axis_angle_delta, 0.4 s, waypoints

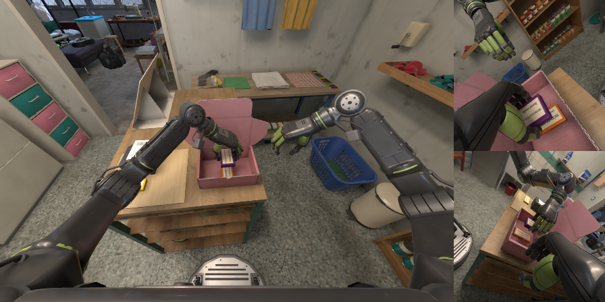R 463 -209 158, 1 9 -100, 7 99 9, 35, tips 15 21 124, 21 72 125, 4 72 125, -12 73 121, -27 75 109. L 476 -4 106, 0 0 -100, -8 100 0, 51, tips 15 -13 124, 21 -79 125, 4 -79 125, -13 -78 122, -27 -75 109. Base. Head 0 48. Camera 103 -2 563, 67 0 -75, 0 -100 0

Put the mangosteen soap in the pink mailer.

right position: 0.0 0.1 0.0; rotation: -0.11 -0.90 0.42 0.3; gripper: 3.6; thumb: -0.1 0.1 0.0; index: 0.0 0.1 0.0; middle: 0.0 0.0 0.0; ring: 0.0 0.0 0.0; little: 0.0 0.0 0.0
left position: 0.1 -0.2 -5.7; rotation: 0.04 -0.68 -0.73 0.4; gripper: 3.7; thumb: 0.0 -0.9 -0.1; index: 0.0 0.4 0.0; middle: 0.0 0.3 0.0; ring: 0.0 0.3 0.0; little: 0.0 0.0 0.0
base: 0.0 0.0 0.0
